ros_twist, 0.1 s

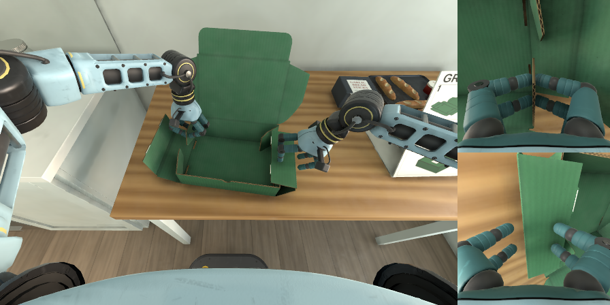R 406 -175 61, 6 39 -92, 14 91 39, 54, tips 19 -35 118, 19 35 118, -19 35 118, -19 -35 117. L 507 127 46, -14 1 -99, 22 98 -2, 0, tips 19 7 108, 19 -7 108, -19 -7 108, -19 7 108. Base. Head 0 56. Camera 122 0 516, 56 0 -83, 0 -100 0

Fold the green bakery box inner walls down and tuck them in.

right_twist: {linear: {x: 0.000, y: 0.000, z: 0.000}, angular: {x: 0.00, y: 0.00, z: 0.00}}
right_gripper: {position: 0.053}
right_thumb: {thumb_x: 0.000, thumb_y: 0.000, thumb_z: 0.000}
right_index: {index_x: 0.000, index_y: 0.000, index_z: 0.000}
right_middle: {middle_x: 0.000, middle_y: 0.000, middle_z: 0.000}
right_ring: {ring_x: 0.000, ring_y: 0.000, ring_z: 0.000}
left_twist: {linear: {x: -0.030, y: 0.003, z: -0.031}, angular: {x: -0.06, y: -0.67, z: 0.08}}
left_gripper: {position: 0.000}
left_thumb: {thumb_x: 0.000, thumb_y: 0.000, thumb_z: 0.000}
left_index: {index_x: 0.000, index_y: 0.000, index_z: 0.000}
left_middle: {middle_x: 0.000, middle_y: 0.000, middle_z: 0.000}
left_ring: {ring_x: 0.000, ring_y: 0.000, ring_z: 0.000}
cmd_vel: {linear: {x: 0.000, y: 0.000}, angular: {z: 0.00}}
head: {pan: 0.00, tilt: 0.00}
